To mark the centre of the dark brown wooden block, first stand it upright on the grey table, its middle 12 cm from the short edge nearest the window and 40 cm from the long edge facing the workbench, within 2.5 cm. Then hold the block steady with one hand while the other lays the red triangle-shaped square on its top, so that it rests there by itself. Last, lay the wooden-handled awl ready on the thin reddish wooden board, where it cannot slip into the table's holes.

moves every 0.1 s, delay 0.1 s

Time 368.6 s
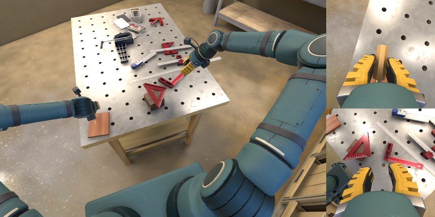C558 R526636396445582514527501596036e593563323 L414665355482582555595500531022e379575277

L510500488500519500500
L509500488500519500500
L509502488500519499500
L507512491500514499500
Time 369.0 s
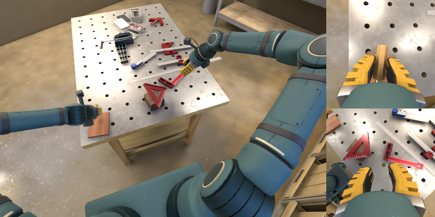C558 R526637396445582514527501596036e593563323 L418666350498582557600500504022e377573272

L505522494500509500500
L502523498500505500500
L500518499500502500529
L500509499
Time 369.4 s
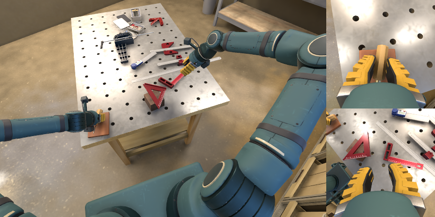C558 R526637396445582514527501596036e593563323 L419675348502582557600500497022e375580272

L500503500
hold
hold
hold
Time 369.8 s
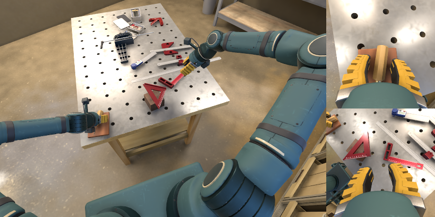C558 R526637396445582514527501596036e593563323 L419675349501582557600500497046e375581273

hold
hold
L500492500
L500482499
L502471495
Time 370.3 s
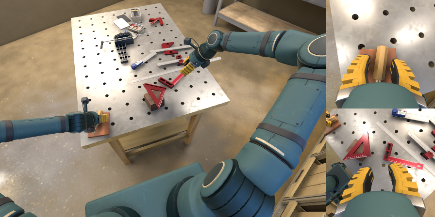C558 R526637396445582514527501596036e593563323 L419670348501582557600500497046e376577272

L504464489
L506462481
L507463474
L508466472
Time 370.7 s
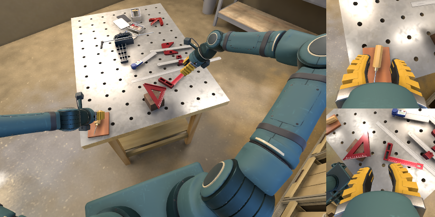C558 R526637396445582514527501596036e593563323 L422654339501582558600500498046e378561265

L507471475
L505477481
L504486488
L502493494
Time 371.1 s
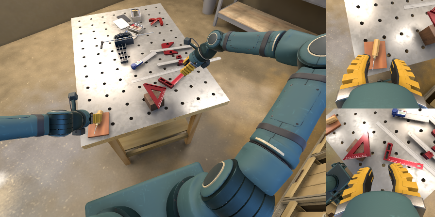C558 R526637396445582514527501596036e593563323 L424646332501582558600500497046e381550257

hold
hold
hold
hold
